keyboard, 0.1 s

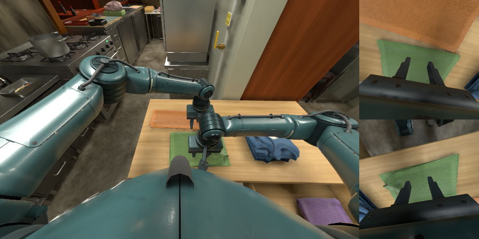R 86 462 216, 1 100 9, -100 1 0, 44. L 86 461 360, 0 100 -3, 100 0 0, 44. Base. Head 0 49. Camera 1347, 0 75 66, 100 0 0

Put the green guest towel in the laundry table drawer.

R> f6 L> a1 f7 w1
